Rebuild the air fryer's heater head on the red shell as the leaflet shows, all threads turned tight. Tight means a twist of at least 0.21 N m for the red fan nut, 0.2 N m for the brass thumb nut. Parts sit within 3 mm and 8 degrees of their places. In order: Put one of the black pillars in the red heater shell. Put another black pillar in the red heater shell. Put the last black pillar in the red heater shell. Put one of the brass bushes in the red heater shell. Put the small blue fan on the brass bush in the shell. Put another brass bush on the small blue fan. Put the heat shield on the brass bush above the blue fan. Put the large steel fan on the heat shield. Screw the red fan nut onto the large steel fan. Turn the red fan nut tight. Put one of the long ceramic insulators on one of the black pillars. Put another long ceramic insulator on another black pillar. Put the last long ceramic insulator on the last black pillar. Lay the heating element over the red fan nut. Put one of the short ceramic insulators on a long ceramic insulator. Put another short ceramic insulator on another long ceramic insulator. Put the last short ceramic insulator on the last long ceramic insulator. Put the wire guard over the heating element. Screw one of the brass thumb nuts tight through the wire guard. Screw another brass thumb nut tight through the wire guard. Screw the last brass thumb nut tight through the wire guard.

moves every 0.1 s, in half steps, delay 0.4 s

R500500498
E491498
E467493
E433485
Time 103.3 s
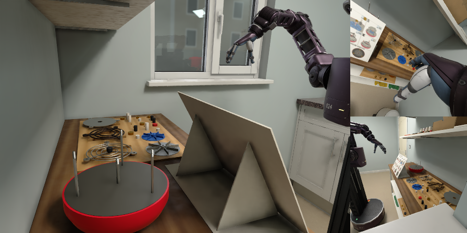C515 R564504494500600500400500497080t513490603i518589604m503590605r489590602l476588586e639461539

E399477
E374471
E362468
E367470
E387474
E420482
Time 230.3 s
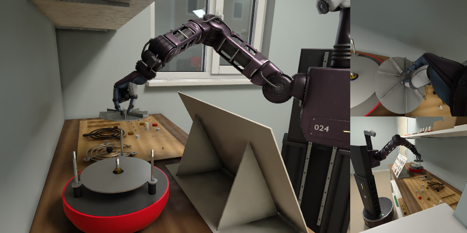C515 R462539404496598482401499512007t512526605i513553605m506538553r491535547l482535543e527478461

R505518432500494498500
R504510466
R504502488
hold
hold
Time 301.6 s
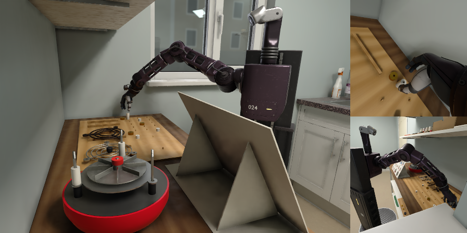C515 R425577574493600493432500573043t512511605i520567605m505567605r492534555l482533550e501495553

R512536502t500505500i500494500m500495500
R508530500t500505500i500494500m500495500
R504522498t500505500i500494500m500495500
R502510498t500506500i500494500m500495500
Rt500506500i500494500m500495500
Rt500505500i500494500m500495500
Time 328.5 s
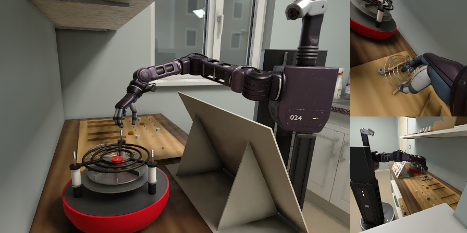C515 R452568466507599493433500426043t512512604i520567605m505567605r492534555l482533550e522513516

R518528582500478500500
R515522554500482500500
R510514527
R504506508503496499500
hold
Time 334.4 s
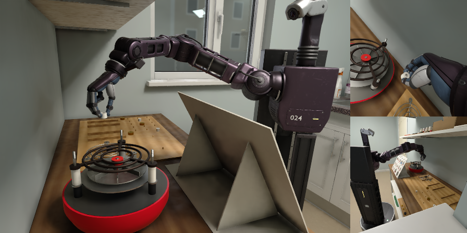C515 R448540398507599492421500439009t513529604i520552605m505550605r491536547l482535542e501495469

R489516405497508501500
R492518425497508501500
R498512453
R501504479499502502500
hold
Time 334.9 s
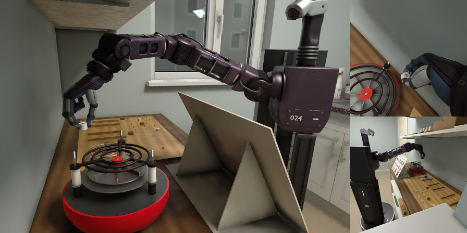C515 R444542373506600492417501445009t513529604i520552605m505550605r491536547l482535542e502497441

hold
hold
hold
hold
R504498506
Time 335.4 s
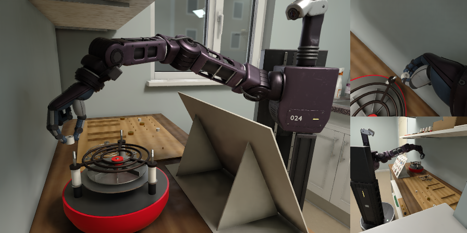C515 R443544364505599491415500448009t513529604i520552605m505550605r491536547l482535542e504499433

hold
R505498504
hold
hold
R513504492
R523510483
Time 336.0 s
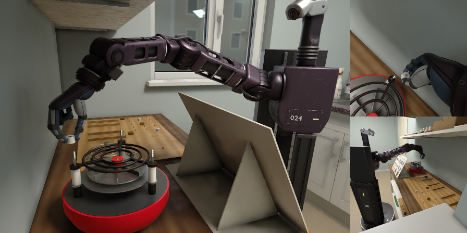C515 R443544365505599491415500447009t513529604i520552605m505550605r491536547l482535542e504498434

R523514483
R515514488
R504514495
R499512497
R500512500
R504514501
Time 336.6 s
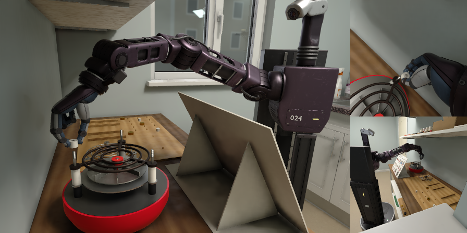C515 R446547362505599491415500447009t513529604i520552605m505550605r491536547l482535542e504498432

R506526502
R504536501
R504534501
R502522501t502513496i498491497
hold
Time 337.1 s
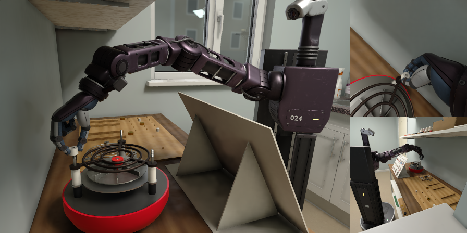C515 R446550361505599491415500447009t513529604i520552605m505550605r491536547l482535542e504500432

R503502503
hold
hold
hold
R502500501t500507498i500496499m500497499
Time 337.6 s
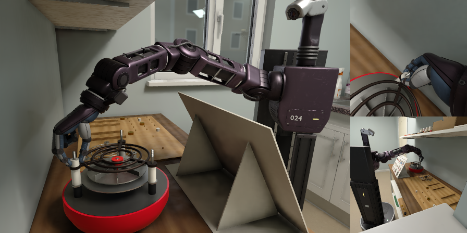C515 R446556361505599491415500447009t513528604i519552605m505549605r491536547l482535542e503501431

R502498501t499500500i500499500m500500501
Rt500498500i500502500m500502500
R504496501t500496500i500504500m500504500
R502486505t500489500i500511500m500512500r500500501l500500501
R500472513t500485500i500515500m500516500r500499505l500498504
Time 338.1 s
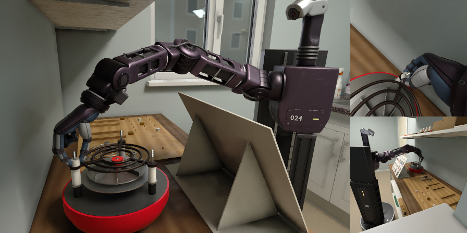C515 R446556361505599491415500448010t513528605i520552605m505549605r491536547l482535542e503502432

R496458535500496500500t500488500i500510500r500499504l500499503
R497454558500492500500t500494500l501498505
R498464584499490502500r500498503e482484595
R504482599499490502500l501499503e480496612
R508498598500490500500r500499503e484512613
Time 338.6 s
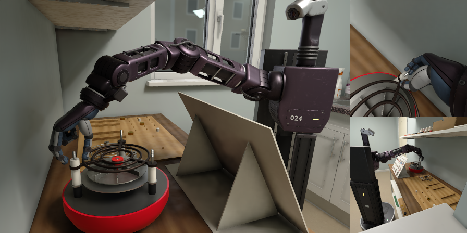C515 R446553362505599491415500447036t513515605i520565605m505563605r491535550l481534545e503500435

R511508589500490500500l500500501e488522602
R513516583502490501500e497514588
R517520584502488501500r500501501e507500583
R521524592502488501500e517486580
R525530600502488501500e524482583
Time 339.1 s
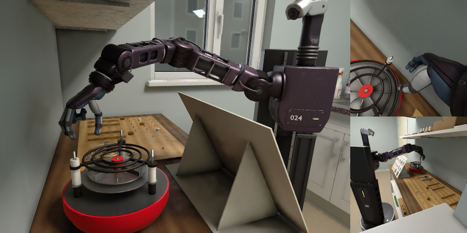C515 R446548383505599491419499441043t513511605i520567605m505567605r492533554l482532549e499500460

R531536606501486498500e530482585
R535542606501484498500
R543548602503482499500
R551552596503480499500
R559554586503480499500
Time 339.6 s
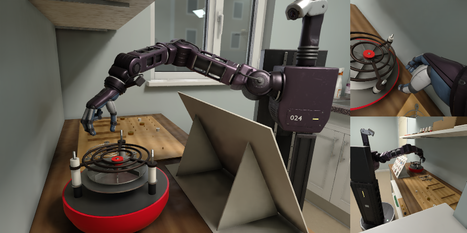C515 R451555407506599492427498432043t513511605i520567605m505567605r492534555l482533550e504496480

R567556581503478499500
R574556568503476499500
R577556559501476498500
R568546541501478498500
R550534526503482499500
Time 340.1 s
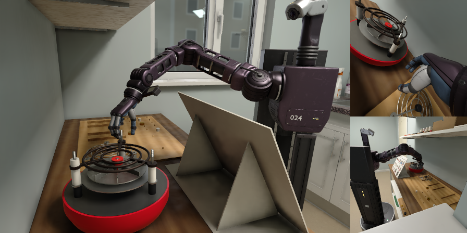C515 R463567431507600493439499421043t513511605i520567605m505567605r492534555l482533550e513498500

R528518510503488499500
hold
hold
hold
hold
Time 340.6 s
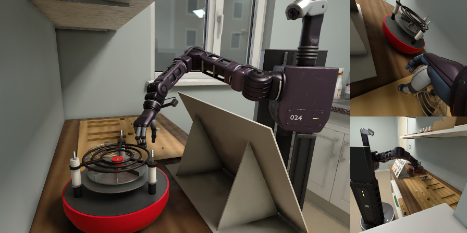C515 R477577440509599495452499412043t513511605i520567605m505567605r492534555l482533550e519504510

hold
R501500496
R500500494
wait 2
R501500498
hold
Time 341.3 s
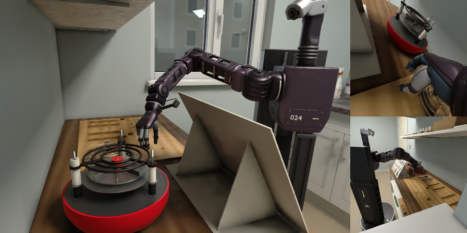C515 R477578440509599495453500411043t513511605i520567605m505567605r492534555l482533550e519504510

hold
B500500497
B499499487
B498497472
B497495457
B496494445
B495494435
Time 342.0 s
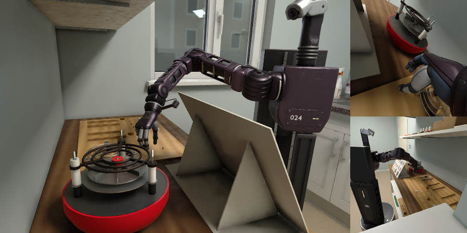C515 R477578441509599495453500412043t513511605i520567605m505567605r492534555l482533550e519504511

B494493427
B494492422
B494492422
B494493425
B494493430
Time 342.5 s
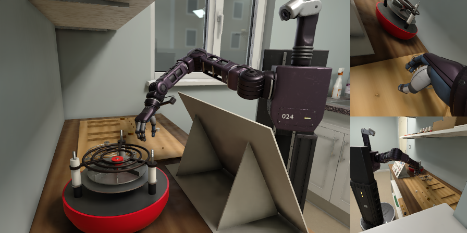C515 R471578468508599494438500422043t513511605i520567605m505567605r492534555l482533550e527504532

B495494438
B496495449
B497496463
B498498478
hold
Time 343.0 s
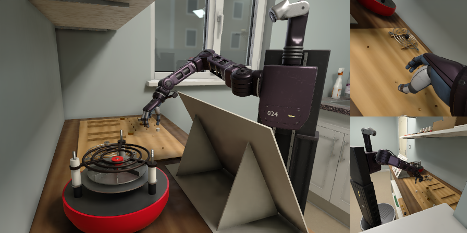C515 R473578509506599491420500440043t513511605i520567605m505567605r492534555l482533550e542504556

hold
hold
hold
hold
hold
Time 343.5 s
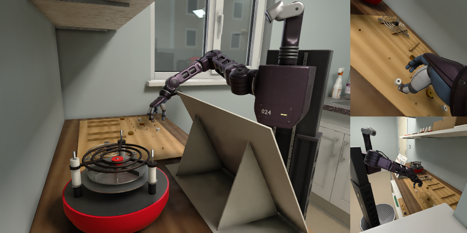C515 R476578524505599491414500448043t513511605i520567605m505567605r492534555l482533550e548504562

hold
R502518498t500504499i500497500m500497500
R500536498t500505499i500495500m500496500
R500548498t500505500i500495500m500496500
R500548498t499504500i500495500m500496500
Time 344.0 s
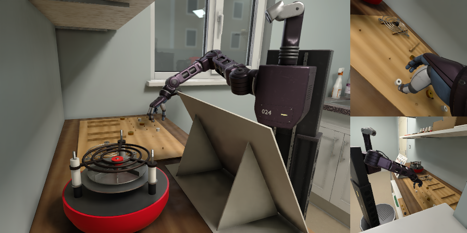C515 R476578523505599491414500448043t513511605i520567605m505567605r492534555l482533550e548504562

R502540498t499504500i500495500m500496500
R502528498t500504500i500495500m500496500
R500514498t500504500i500495500m500496500
Rt500504500i500495500m500496500
Rt500504500i500495500m500496500
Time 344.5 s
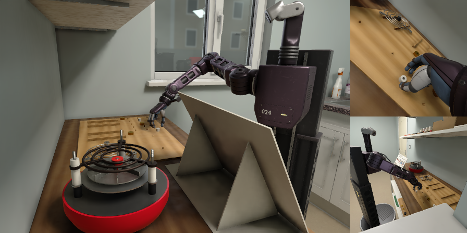C515 R476588524506599491414500448030t512518604i520560605m505561605r492534555l482533550e544508562

Rt500504500i500495500m500496500
Rt500504500i500495500m500496500
Rt500504500i500495500m500496500
Rt500504500m500496500
Rt500499500i500500499m501496500
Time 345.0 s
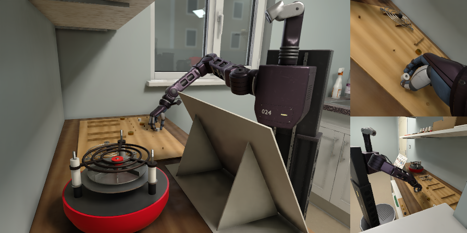C515 R476590524505599491414500448017t513524604i520552605m505555605r492534555l482533550e544509562

Rm501495500
Rt501505498i499496499m500499499
Rt501513497i499494499m499498499r500500499l500501499
R501494496r500500497l501500498
R501484496t501512497i499494498m500497498l501500498
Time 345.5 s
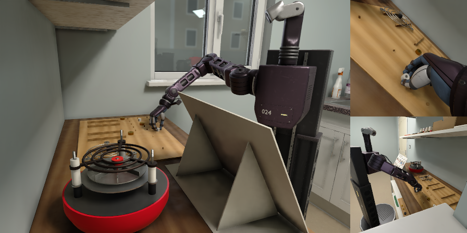C515 R476590524505599491414500448013t512524605i520550605m506550606r492534555l482533550e544509562

R500468492t502511497i498492498m500496498l501500498
R501452484500498500500i498492497r500500498l501500498
R497440456500496500500r500500498
R495436426500494500500r500500498l500500498
R493440397500492500500
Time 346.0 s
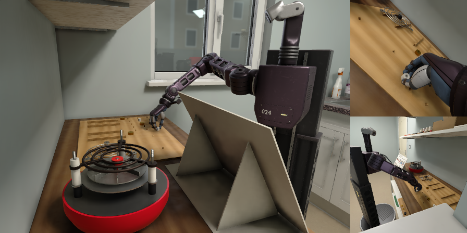C515 R476587524505599491414500448010t512527604i520549606m505550605r492534552l482533547e545508562

R490446386500494500500r500500498l500500498
R489452380500494500500t503513496i498491497m500495498r500501498l500501498
R489456378500494500500t503515495
R488458376498494500500i498490496m500494497r500501499
R486460376498494500500r500501499l500501499e436492450
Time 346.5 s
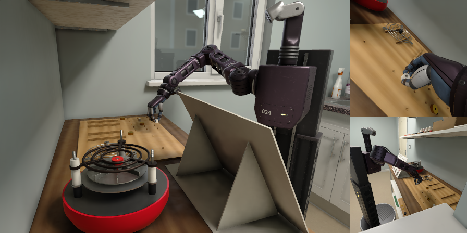C515 R475572506506600492417500444010t512527604i520549605m505550605r492533550l482533545e538495555

R485460379498494500500e436510456
R483462379498494500500
R483462379498494500500
R483464379498494500500r499501499
R482466385498494502500e429550443
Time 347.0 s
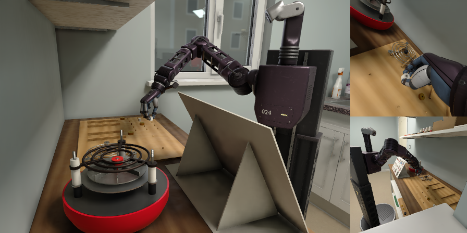C515 R471562477506600493420501440009t512527604i520549605m505550605r492535548l482535543e523489543

R481466392498492502500e442514428
R480466394498492502500e458470409
R481466388498490500500
R483466379498488500500
R482468375498486502500
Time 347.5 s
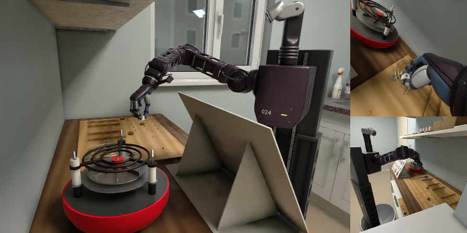C515 R466554450507600493423501436009t512527604i520549605m505550605r491536547l482535543e506499530

R482468373496484503500
R482472375496482503500
R486476384496482501500
R492484406498482500500
R497490435498486502500
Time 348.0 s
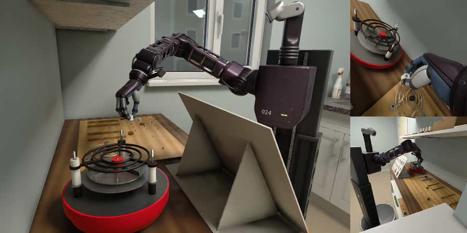C515 R461548422508600494429501429009t512527604i520549605m505550605r491536547l482535543e500488502

R502494469
hold
R502496500
R502498500498500500500
hold
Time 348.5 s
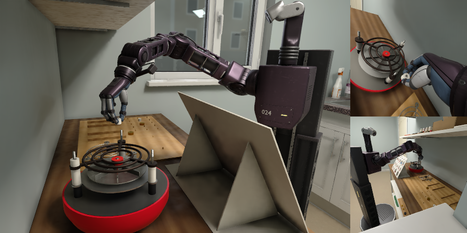C515 R458545402509599495438501421009t512527604i520549605m505550605r491536547l482535543e498491483

R504498499
R513502493
R523508483
R524512479
R519512482
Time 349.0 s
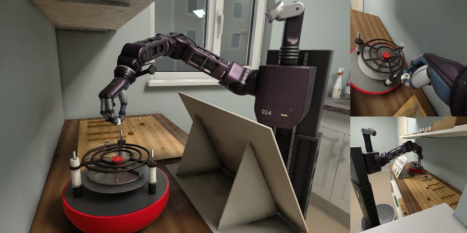C515 R458545402508599494438500421009t512527604i520549605m505550605r491536547l482535543e498491483

R508512490
R501512496
R500514498t504514496i498489496m500495498
R502514500
R504526501
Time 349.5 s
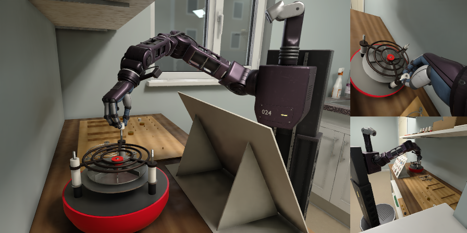C515 R462547398508599494438500421009t512527604i520549605m505550605r491536547l482535543e498490480

R504536501
R504534501
R502522500
R502508500
hold
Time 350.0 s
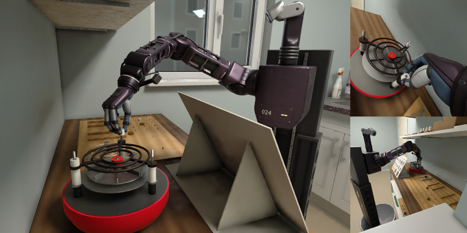C515 R462553398508599494438500421009t513527605i521548605m505549605r491536547l482535543e498492480

hold
R502502500
hold
Ri497490496
Rt501507498i499495498m500498499
R502500500t500499500i501500500m500501500
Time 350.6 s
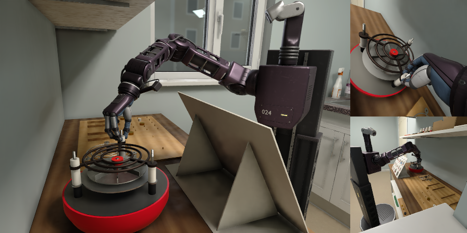C515 R462556398508599493438500421009t513527605i521548605m505549605r491536547l482535543e497493479

R502498500t500498500i500502500m500503500
Rt500496500i500504500m500505500
R502490502t500489499i500513499m500512500r500499502l500500501
R499478504t500486500i499518500m500515501r500499503l500499503
R494462520500506500500t500490500i499514500r501497504l501498505
R488450539500514500500i499506500m500506500r500499505
R485454566500522500500l500500503
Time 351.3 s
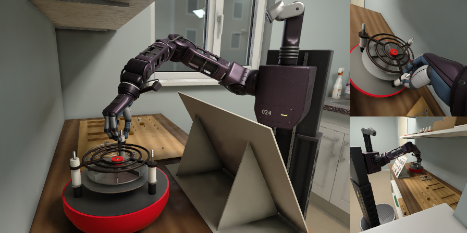C515 R462556398508599494438500421017t513523605i521552605m505553605r491536547l482535543e497493479

R484468591500528500500r500501503l500500502
R485486612500530500500r500500502
R488500617500528500500r500500502l500500501
R490508617502526500500l500500501e516496595
R492512616502524500500e518504594
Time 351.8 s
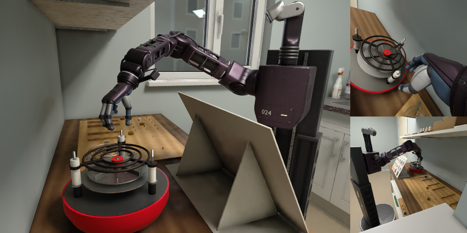C515 R459547407508599492431500428043t513511605i520567605m505567605r491534553l482533548e499488490

R494516618502522500500
R496518617502522500500
R496520617502522502500
R498520617502522502500e533534591
R500522615502520500500e541520579
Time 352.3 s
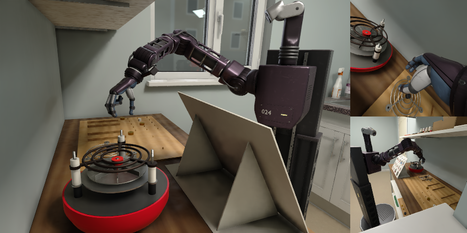C515 R455548436506599491416500446043t513511605i520567605m505567605r491534555l482533550e503488513

R500524616502520500500e548500565
R500524615502520500500e552482552
R498522617502520500500
R496522617502520500500
R496522617502518500500
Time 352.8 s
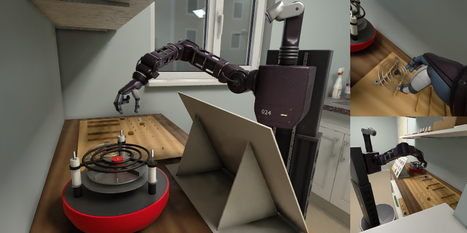C515 R454553464504599489408500461043t513511605i520567605m505567605r491534555l482533550e512494534

R496524615502518500500
R496524615502516500500
R495524613502516500500
R494522616502516502500
R493522612502516500500
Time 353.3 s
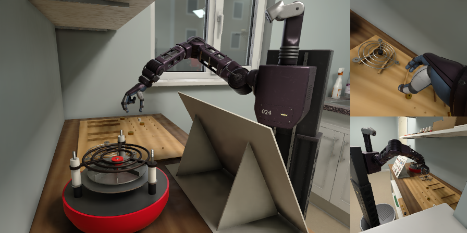C515 R453559493503599489403500477043t513511605i520567605m505567605r491534555l482533550e524489543

R491524612502516500500
R491524612502514500500
R489526613502514502500
R487526613502514500500
R487526611502514500500
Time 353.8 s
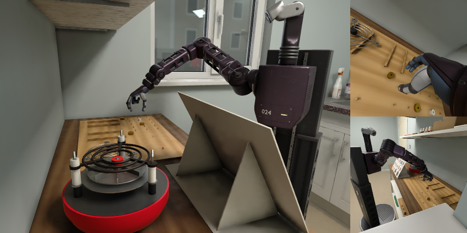C515 R452565521501599489400500490043t513511605i520567605m505567605r491534555l482533550e531492550

R484528610502514500500
R484530608502516502500
R484530591502516502500
R487526566502516500500
R491518537502512500500
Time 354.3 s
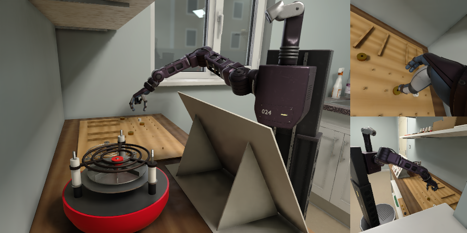C515 R448572552500599489400500503043t513511605i520567605m505567605r491534555l482533550e534505557

R497508513
hold
hold
hold
hold
